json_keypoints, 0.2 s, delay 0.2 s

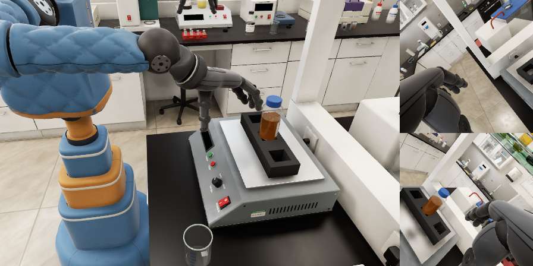R 476 -526 1180, 26 -1 -97, 90 35 24, 96, tips 17 -13 122, 29 106 123, 6 107 125, -18 107 121. L 492 -9 1277, 0 0 -100, -100 0 0, 96, tips 17 13 122, 29 -106 123, 6 -107 125, -18 -107 121. Camera 328 -1026 1505, 14 79 -59, 99 -17 1
{"right": {"points": [444.7, -525.8, 1295.5, 423.1, -546.9, 1165.7, 528.0, -506.0, 1193.4], "thumb": [16.9, -12.7, 121.9], "index": [29.1, 106.0, 123.5], "middle": [5.6, 107.0, 124.6], "ring": [-18.0, 106.8, 121.1]}, "left": {"points": [492.6, -8.8, 1396.9, 434.4, -8.6, 1277.0, 550.4, -8.6, 1276.8], "thumb": [16.9, 12.6, 122.0], "index": [29.1, -106.0, 123.5], "middle": [5.6, -106.9, 124.6], "ring": [-18.0, -107.0, 121.0]}}

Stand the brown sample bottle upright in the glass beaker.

{"right": {"points": [500.5, -531.2, 1288.0, 485.2, -555.4, 1157.9, 588.2, -512.3, 1189.4]}, "left": {"points": [492.6, -8.5, 1396.9, 434.5, -8.4, 1276.9, 550.5, -8.4, 1276.8]}}
